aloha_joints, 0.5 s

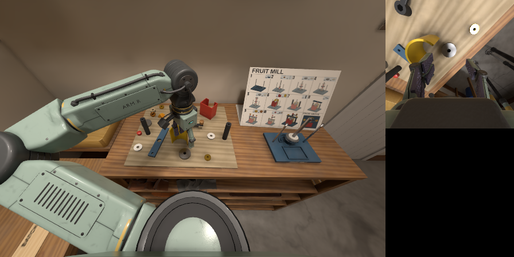R joints -76 103 68 133 -115 -97 -9, 541 31 936, 0 0 -100, -79 -61 0, 72. Torso joints 611. Base. Head 0 49. Camera 233 0 1338, 66 0 -75, 0 -100 0
[-1.322, 1.803, 1.179, 2.321, -2.011, -1.686, -0.155, 0.60, 0.611, 0.000, 0.000, 0.000, 0.002, 0.848]

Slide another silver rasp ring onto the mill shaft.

[-1.340, 1.709, 1.395, 2.407, -1.793, -1.587, -0.168, 0.60, 0.611, 0.000, 0.000, 0.000, 0.002, 0.847]
